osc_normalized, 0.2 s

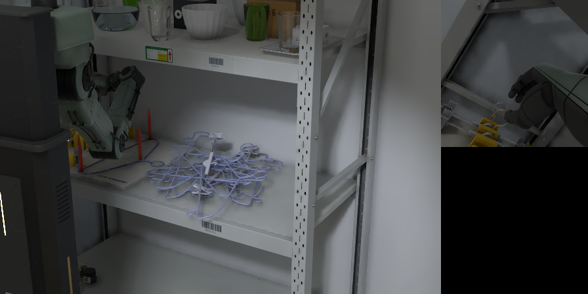R 678 424 186, 4 58 -81, 14 80 58, 29, tips 19 32 149, 31 80 150, 8 80 150, -13 48 80. Base. Camera -1274 -1101 901, 84 41 -35, 44 -90 -1

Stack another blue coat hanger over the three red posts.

[-0.067, -0.165, 0.118, -0.035, 0.140, -0.192, 0.17, -0.001, -0.044, 0.000, 0.000, 0.044, 0.000, 0.000, 0.042, 0.000, 0.000, 0.000, 0.000, 0.000, 0.000, 0.000]
